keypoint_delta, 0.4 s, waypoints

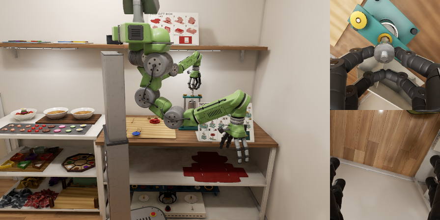R 325 508 958, 0 100 0, -32 0 95, 126, tips 18 -74 147, 18 74 147, -18 74 147, -18 -74 147. L 249 397 1856, -1 100 0, 78 1 63, 23, tips 18 18 146, 18 -21 147, -18 -4 142, -18 6 142. Base. Camera 1522, 0 30 95, 100 -1 0

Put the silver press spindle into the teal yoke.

R500500500 L483502497493500465507500535t500474488i500538480m500519488r500479488 B500500500
